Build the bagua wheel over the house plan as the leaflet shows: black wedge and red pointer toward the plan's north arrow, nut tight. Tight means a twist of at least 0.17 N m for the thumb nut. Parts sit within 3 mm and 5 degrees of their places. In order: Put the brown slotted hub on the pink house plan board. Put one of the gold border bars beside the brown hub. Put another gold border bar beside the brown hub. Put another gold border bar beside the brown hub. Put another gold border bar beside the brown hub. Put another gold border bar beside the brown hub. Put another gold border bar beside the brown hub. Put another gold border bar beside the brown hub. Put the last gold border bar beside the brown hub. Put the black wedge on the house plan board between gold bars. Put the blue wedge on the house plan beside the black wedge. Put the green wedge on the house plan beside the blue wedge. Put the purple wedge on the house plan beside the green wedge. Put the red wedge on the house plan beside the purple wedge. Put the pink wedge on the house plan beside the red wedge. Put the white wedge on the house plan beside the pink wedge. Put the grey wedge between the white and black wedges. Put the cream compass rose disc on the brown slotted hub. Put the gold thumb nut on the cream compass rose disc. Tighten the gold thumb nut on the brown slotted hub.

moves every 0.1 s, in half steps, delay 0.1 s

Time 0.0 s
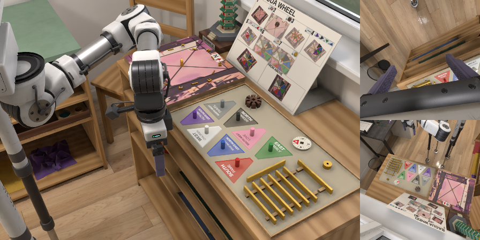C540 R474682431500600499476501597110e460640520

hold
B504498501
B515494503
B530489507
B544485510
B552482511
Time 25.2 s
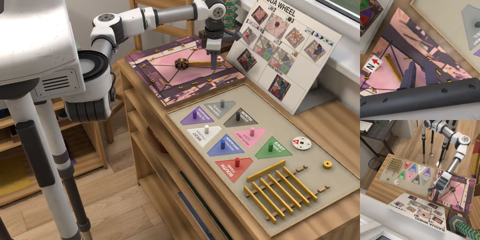C540 R521717578500600501485501401019e433661552

R553500376498526499500
R553500376500526500500
R551500378500526500500
R551500378498528499500
R551500378497528500500
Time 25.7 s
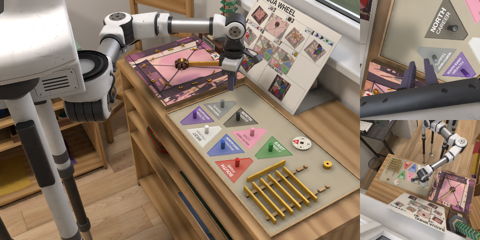C540 R534717545500600501462501408019e443660551

R551500378499528502500
R551500378500530500500
R551500378498530499500
R551500378498528499500
R551500378500526500500
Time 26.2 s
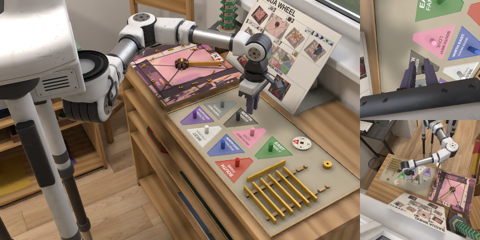C540 R547718512500600500439500421019e463660546

R551500378500526500500e591516457
R551500378500526500500e590518449
R551500378498524499500e589510440
R551500378500522500500e590498433
R550502380500522500500e582500427
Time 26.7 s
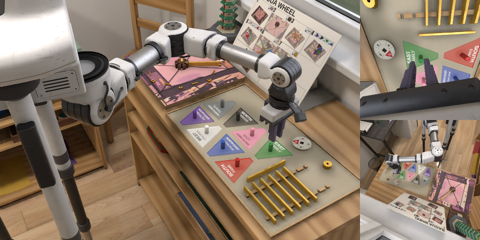C540 R560717479500600500422500438019e487661533

R548508386500520500500
R544514395498516499500
R530526425
R516532459
R508522486
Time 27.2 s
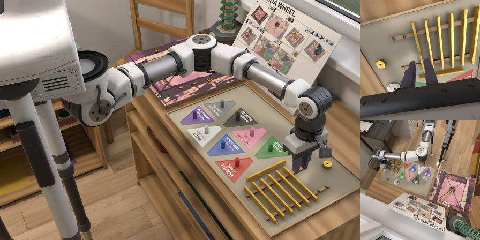C540 R571721451499600500413500451019e505663514

R502508497500502500500
hold
hold
R500500500
hold
R500506500
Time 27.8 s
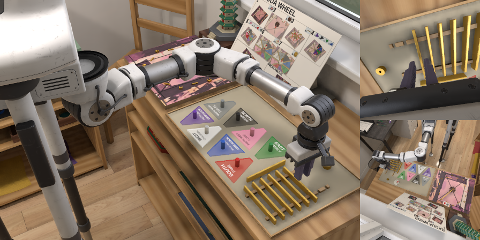C540 R572723449500600500413500451019e507664512

R499518502
R498530503498498499500
R497534500
R497532500
R498524499
